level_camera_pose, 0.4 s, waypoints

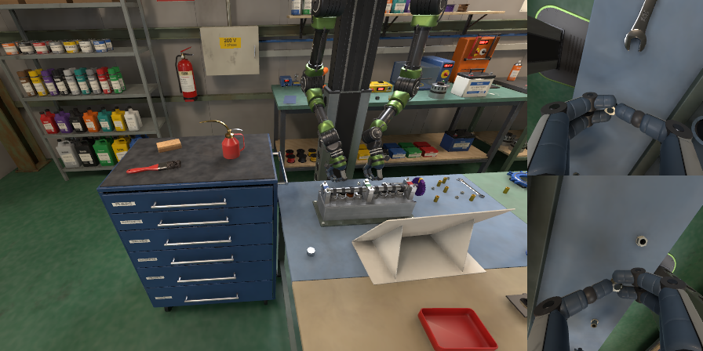R 360 760 1077, 1 100 0, -57 0 82, 1, tips 0 -11 128, 12 5 130, -12 9 131. L 554 764 1088, 1 100 0, 31 0 -95, 1, tips 0 8 129, 12 -7 129, -12 -12 132. Base. Camera 802, -1 56 83, 100 2 0
R590690519501600500443500582001t500500500i500500500m500500500 L639691522501600500531500405001t500500500i500500500m500500500 B500500500

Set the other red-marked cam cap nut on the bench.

R588700522500600500453500588000t500503499i500497499m500495497 L637700525501600500523500403000t500497499i500502499m500507495
